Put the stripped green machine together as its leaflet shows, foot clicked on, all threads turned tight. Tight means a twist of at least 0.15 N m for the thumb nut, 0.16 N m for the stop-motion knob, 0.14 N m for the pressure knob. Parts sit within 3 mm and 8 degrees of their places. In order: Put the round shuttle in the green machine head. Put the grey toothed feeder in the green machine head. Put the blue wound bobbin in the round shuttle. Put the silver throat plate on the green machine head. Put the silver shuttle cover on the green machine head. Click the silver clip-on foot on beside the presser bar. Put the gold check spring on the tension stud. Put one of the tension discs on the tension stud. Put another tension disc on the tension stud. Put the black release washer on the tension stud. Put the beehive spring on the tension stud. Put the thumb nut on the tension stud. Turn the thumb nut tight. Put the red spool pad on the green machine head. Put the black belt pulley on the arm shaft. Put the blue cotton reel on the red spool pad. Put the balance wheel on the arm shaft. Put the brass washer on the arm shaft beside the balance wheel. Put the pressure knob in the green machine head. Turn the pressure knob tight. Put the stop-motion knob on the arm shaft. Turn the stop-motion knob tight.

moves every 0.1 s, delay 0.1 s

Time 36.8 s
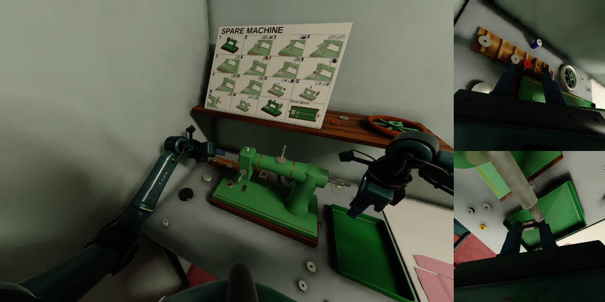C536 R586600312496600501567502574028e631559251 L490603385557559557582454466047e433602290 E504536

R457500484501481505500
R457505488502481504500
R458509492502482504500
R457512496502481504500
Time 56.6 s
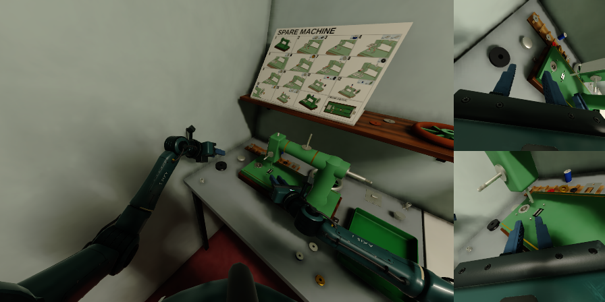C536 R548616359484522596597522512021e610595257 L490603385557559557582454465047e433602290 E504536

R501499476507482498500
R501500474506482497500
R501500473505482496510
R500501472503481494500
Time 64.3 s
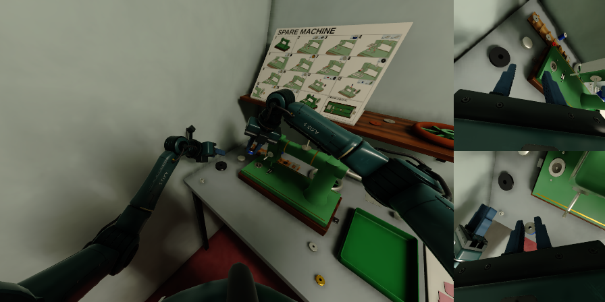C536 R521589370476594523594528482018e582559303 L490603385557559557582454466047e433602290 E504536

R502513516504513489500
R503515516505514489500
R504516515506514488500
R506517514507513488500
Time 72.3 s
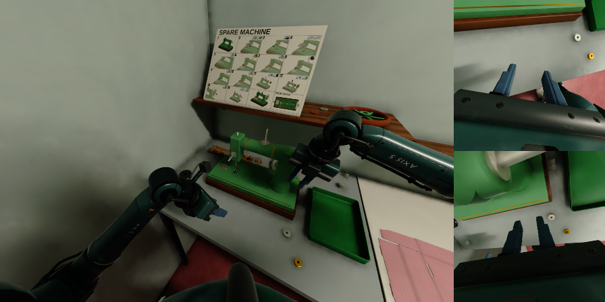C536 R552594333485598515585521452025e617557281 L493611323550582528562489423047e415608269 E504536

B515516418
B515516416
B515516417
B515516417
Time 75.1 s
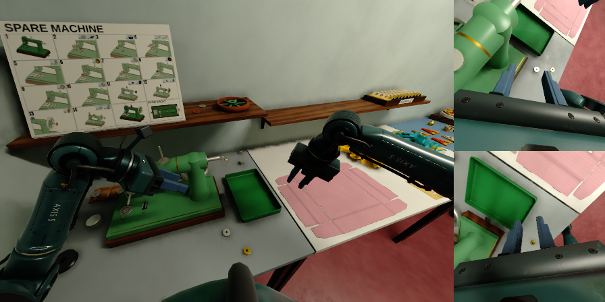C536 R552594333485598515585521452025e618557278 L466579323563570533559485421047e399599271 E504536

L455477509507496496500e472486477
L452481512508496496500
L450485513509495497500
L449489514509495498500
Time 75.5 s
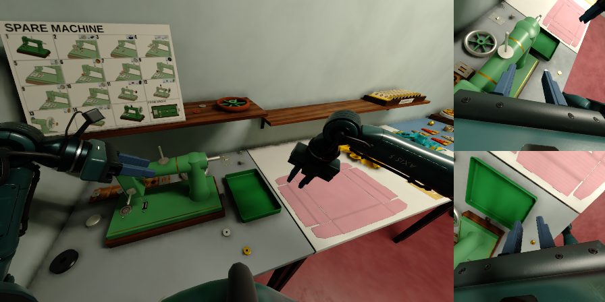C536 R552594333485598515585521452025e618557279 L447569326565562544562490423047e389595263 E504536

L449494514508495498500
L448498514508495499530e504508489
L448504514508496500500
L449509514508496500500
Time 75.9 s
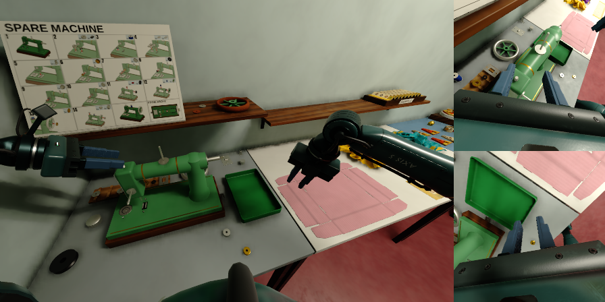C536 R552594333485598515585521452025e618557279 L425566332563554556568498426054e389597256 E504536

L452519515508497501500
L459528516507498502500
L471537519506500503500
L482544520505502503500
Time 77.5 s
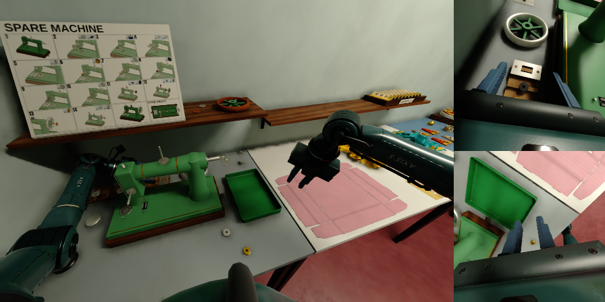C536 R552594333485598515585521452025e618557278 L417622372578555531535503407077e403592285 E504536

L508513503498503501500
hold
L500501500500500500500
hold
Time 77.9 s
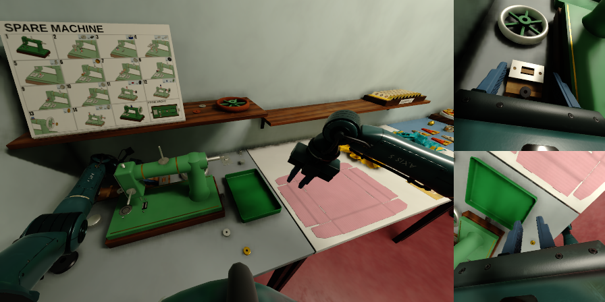C536 R552594333485598515585521452025e618557279 L421628374579556524530500405077e406588291 E504536

hold
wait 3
L500500501
hold
hold
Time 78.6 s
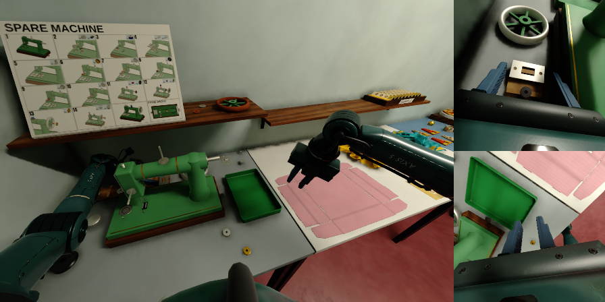C536 R552594333485598515585521452025e618557279 L421628374579556525530500405077e407588292 E504536

hold
L503506501
L507513501
L507514502
L505510502
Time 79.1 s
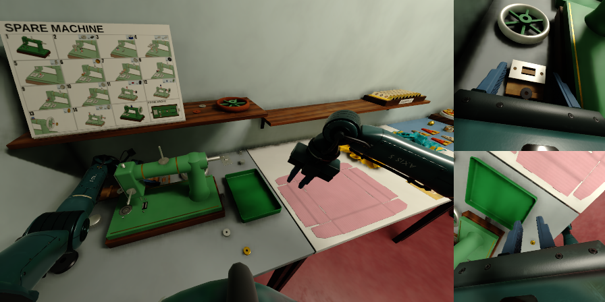C536 R552594333485598515585521452025e618557279 L422630374579556525530500405077e408588292 E504536

L503505501
hold
hold
L499500500500500500482
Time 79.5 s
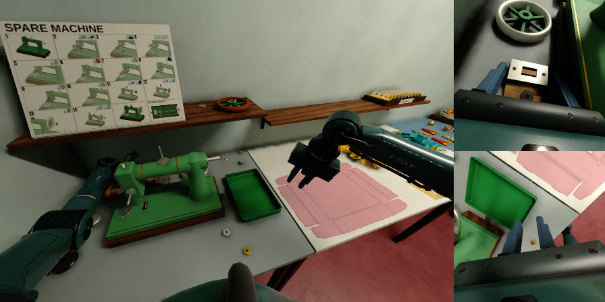C536 R552594333485598515585521452025e618557279 L423633375579556525530500405077e409588293 E504536

hold
hold
hold
hold
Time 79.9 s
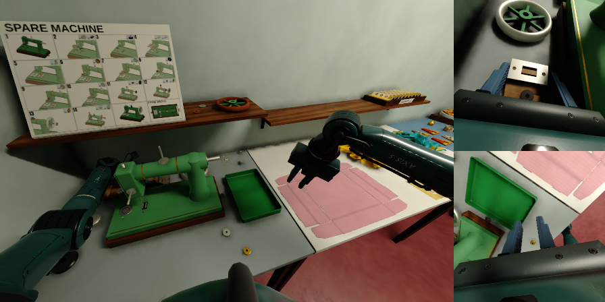C536 R552594333485598515585521452025e618557279 L423633375579556525530500405069e409587293 E504536

hold
L496487499
L491474496
L483466488501499501500
L478466479502497501500e482516471
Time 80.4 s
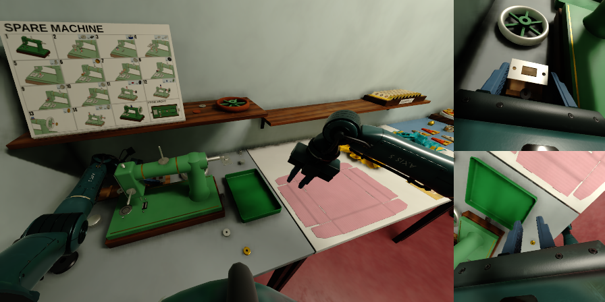C536 R552594333485598515585521452025e618557279 L421626374579557525530500405069e407588291 E504536

L477473467502497500500
L479482458502498500500
L483489452502499500500
L488493450e488516453
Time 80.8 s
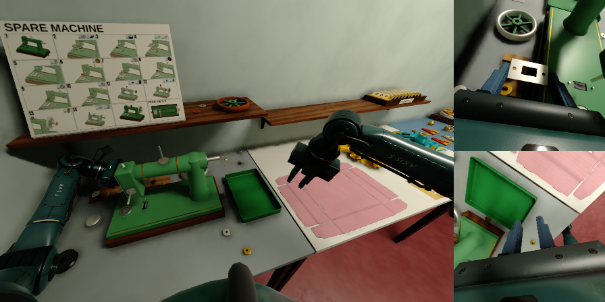C536 R552594333485598515585521452025e618557279 L412616361577557530534503406069e398596276 E504536

L496498448e494517453
L505503450498502499500e500516456
L517510460497504498500e502512465
L526513472497504498500e500506472
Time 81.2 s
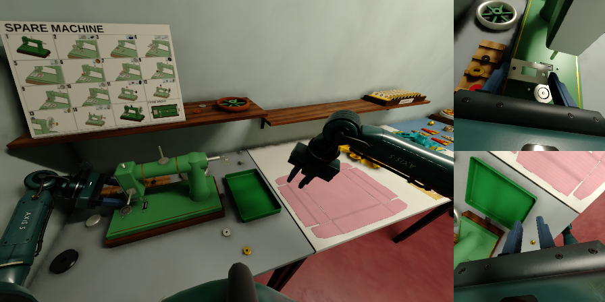C536 R552594333485598515585521452025e618557279 L411615340577557530534504406069e395602256 E504536

L528511489498503498500e501504486
L525506500
L515502504
L505500502
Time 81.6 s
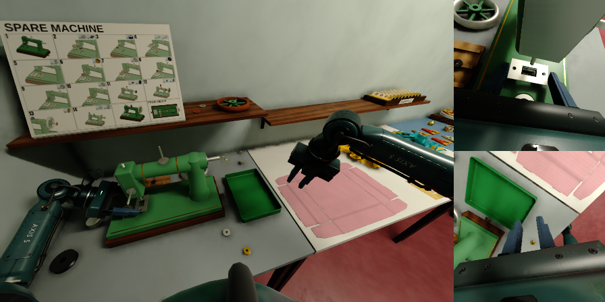C536 R552594333485598515585521452025e618557278 L422619334579556524530500404069e396605249 E504536

hold
hold
L500501500
L501502499500501500500
L501503499
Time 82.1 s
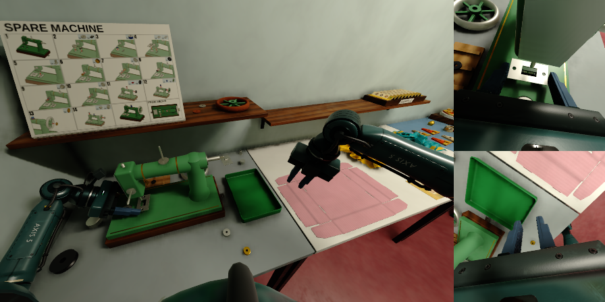C536 R552594333485598515585521452025e618557279 L423620334579556525530500404069e396605249 E504536

L500504500
L500505500
L500505500
L500504500
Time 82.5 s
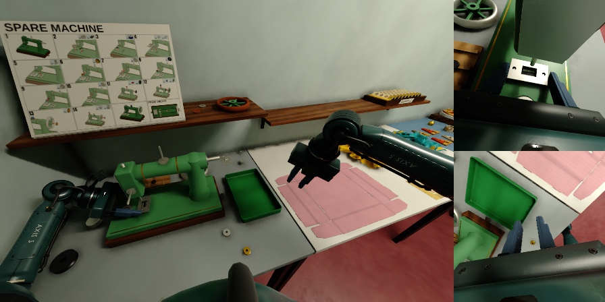C536 R552594333485598515585521452025e618557279 L423621334579556524529500404069e397605249 E504536

hold
hold
L500501500500500501510
L500501500500500501507
hold
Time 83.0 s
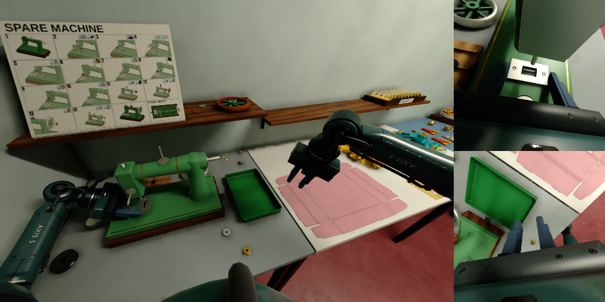C536 R552594333485598515585521452025e618557279 L423622334579556524529500404072e397605249 E504536

hold
hold
hold
R501489497503500502500 L491494496
R502478495507500504500 L484488491501499498500
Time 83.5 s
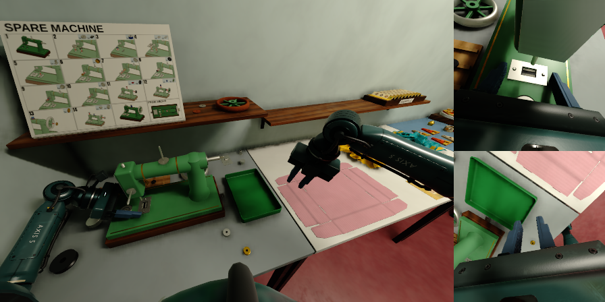C536 R552593333485598516585521452025e618557279 L422622334579556524529500404076e397605249 E504536

R504470493510500504500 L490486481505498493500
R505469492510500503500 L501489470508497489500e515513465
R505472492508501502500 L512493461510498490500
R505479493506502503500 L520497458510500493500
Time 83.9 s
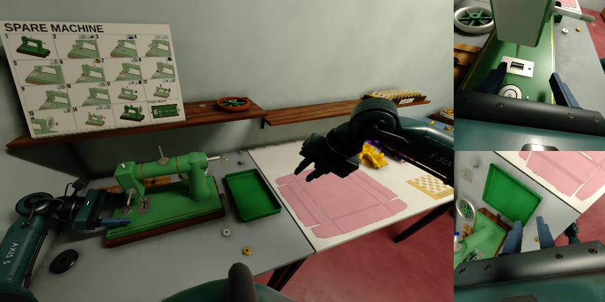C536 R554581330480594529583532455025e622553273 L420617324584545531532504405076e398607240 E504536

R503489496 L530501462510504497500
L538502469509507500500
L544503475508510502500
L548502479508512502500e519506487
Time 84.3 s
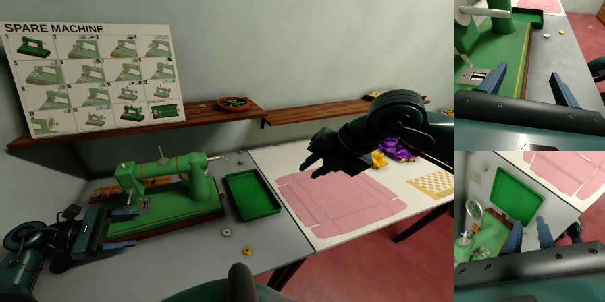C536 R555577329478592533582536455025e625551269 L433617309587539531526517405076e408611223 E504536

R500500500 L549499481508513502500e519506492
L549495483509512501500
L549492483509512501500
L546489484510512500500
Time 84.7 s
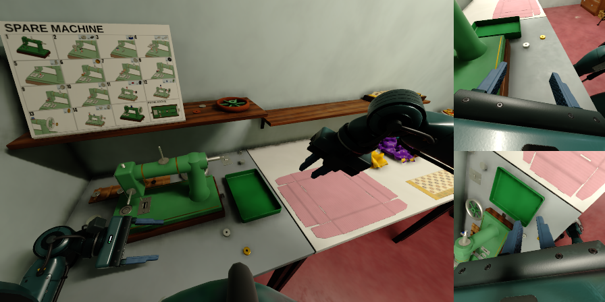C536 R555577329478592532582535455025e625551269 L455616301590538520509530405076e416614218 E504536

L542486485510510499500
L537485486509509498500e514504499
L529486488508507498500e512504500
L522488491506505498500
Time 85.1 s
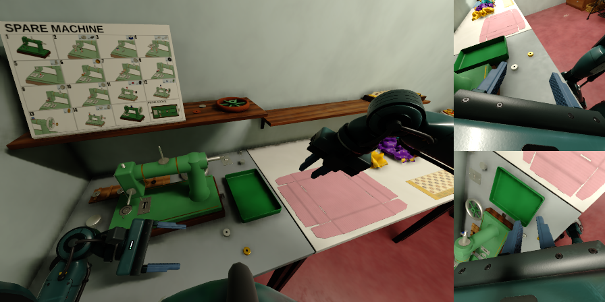C536 R555577329478592532582535455025e625552269 L472611295593535511495543410076e421615217 E504536

L512493495503503499500
hold
hold
hold
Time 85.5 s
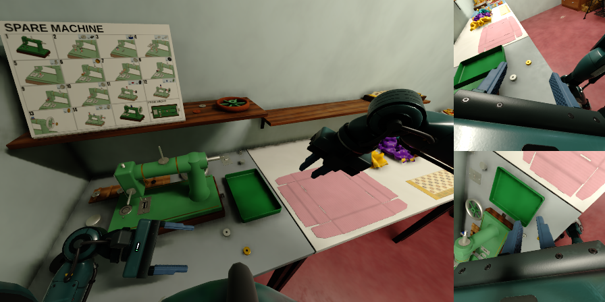C536 R555577329478592532582535455025e625551269 L476608293594533510493546412076e423616217 E504536

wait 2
B499500506
B498500517
B496500531
B494500543
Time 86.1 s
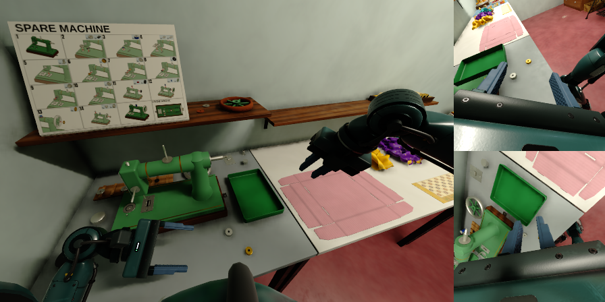C536 R555577329478592532582535455025e625551268 L476608293594533509493546412076e423616218 E504536

B492500554
B490500563
B490499570
B489499574
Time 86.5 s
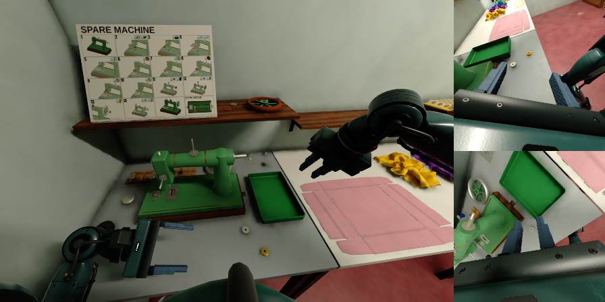C536 R555577329478592532582535455025e626551267 L476608293594533509493546412076e423616220 E504536

B489499578
B489499578
B489499577
B489500573
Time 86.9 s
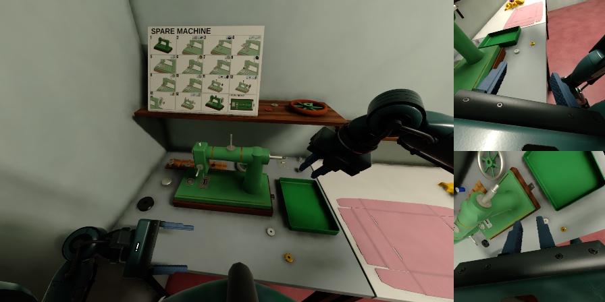C536 R555577329478592532582535455025e625551269 L476608293594533510493546412076e423616217 E504536

B490500567
B492500560
B493499551
B495499539
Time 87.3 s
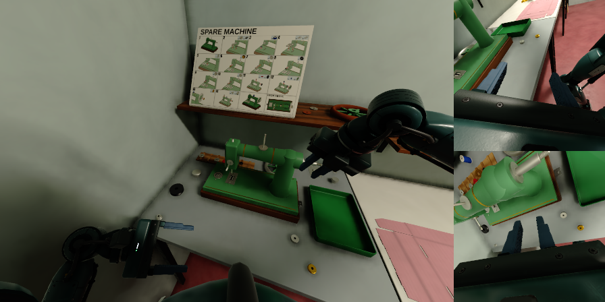C536 R555577329478592532582535455025e626551267 L476608293594533510493546412076e423616219 E504536

B496500526
B498500514
hold
hold
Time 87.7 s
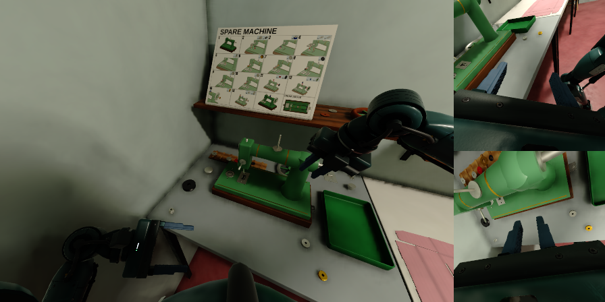C536 R555577329478592532582535455025e625551269 L476608293594533510493546412076e423616217 E504536

hold
hold
hold
R500502500 L500502500
R500509500e500508500 L500508500e500508500
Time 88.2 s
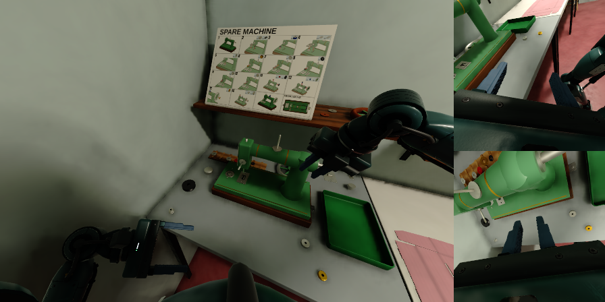C536 R555577329478592532582535455025e625551269 L476608293594533509493546412076e423616217 E504536

R500517500e500517500 L500517500e500517500
R500524500e500523500 L500524500e500522499
R500526500e500524499 L500526500e501522498
R500524500e500522499 L500524500e501521499
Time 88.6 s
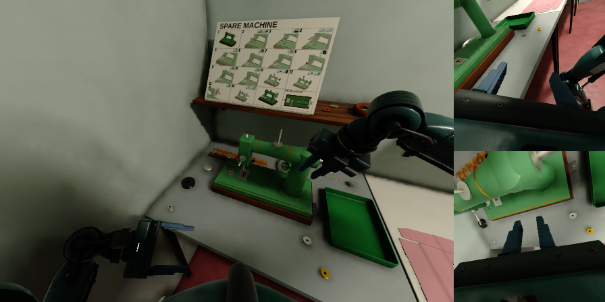C536 R555578329478592532582535455025e625553269 L476609293594533509493546412076e423617217 E504536

R500522500e500521499 L500523500e500521500
R500521500e500521500 L500521500e500521500
R500521500e500521500 L500520500e500521500
R500520500e500520500 L500519500e500521501
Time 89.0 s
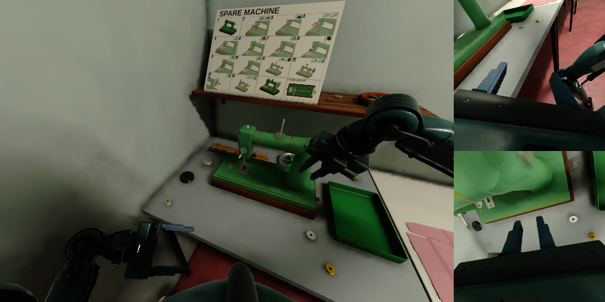C536 R555579329478592532582535455025e625552269 L476610293594533509493546412076e424616216 E504536

R500516500e500519501 L500516500e499522502
R500508500e499513502 L500509500e499516503
R500502500
hold
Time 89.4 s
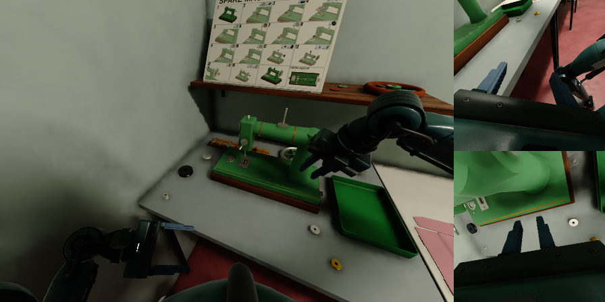C536 R555577329478592532582535455025e625551269 L476608293594533509493546412076e423616217 E504536

L500500500
hold
hold
R508506501501501497500
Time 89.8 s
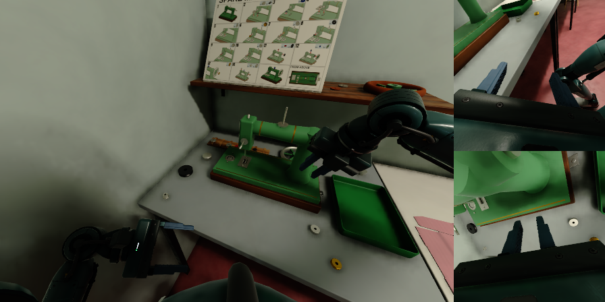C536 R555577329478592532582535455025e625551269 L476608293594533509493546412076e423616217 E504536

R520513503503501494500
R532521505505502491500
R540525507506502488500
R544527510507502487500
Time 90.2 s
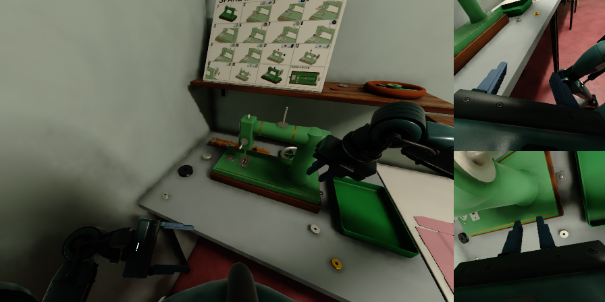C536 R562582330485592536584531455025e627552265 L476608293594533509493546412076e423616217 E504536

R544527513507502487506
R543525518507502488500
R542523523507501488500
R541520527507500489500
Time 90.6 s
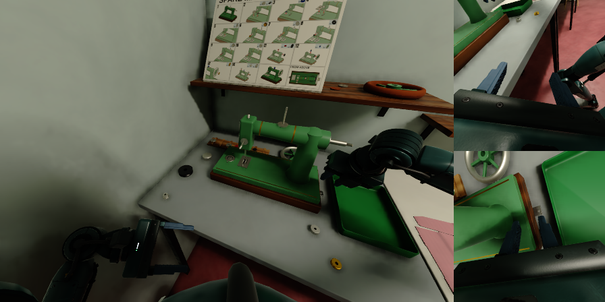C536 R583594337505588547588519455031e630554256 L476608293594533509493546412076e423616217 E504536

R541517529507500490500
R540513532507500492500
R538509535506499493500
R535505538505499493500
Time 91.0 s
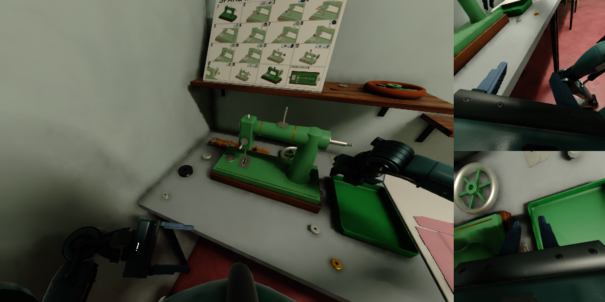C536 R600601350517582555590511457031e630556255 L476608293594533510493546412076e423616217 E504536

R533502540505499493500e493502518
R531501542505498494500
R530500543505498495500
R527502541504499495500
